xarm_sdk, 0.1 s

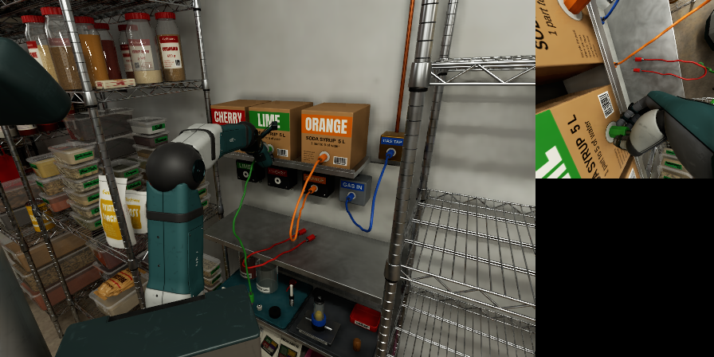R 599 -337 1212, 93 -37 -1, -9 -21 -97, 13, tips 13 33 123, 23 61 125, 5 61 125. Base. Camera -401 -65 1513, 90 -24 -37, -28 -96 -4
arm.set_servo_cartesian([598.9, -336.6, 1211.8, -90.5, -13.3, -111.7])
arm.set_gripper_position(115)
arm.move_thumb(12.6, 33.1, 123.5)
arm.move_index(23.3, 60.9, 124.7)
arm.move_middle(4.8, 61.3, 124.7)
base.move(0.0, 0.0, 0.0)

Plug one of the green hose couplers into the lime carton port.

arm.set_servo_cartesian([596.2, -334.1, 1211.9, -90.1, -13.4, -111.8])
arm.set_gripper_position(3)
arm.move_thumb(12.6, 34.2, 123.5)
arm.move_index(23.3, 59.9, 124.8)
arm.move_middle(4.8, 60.3, 124.7)
base.move(0.2, 0.0, 0.0)
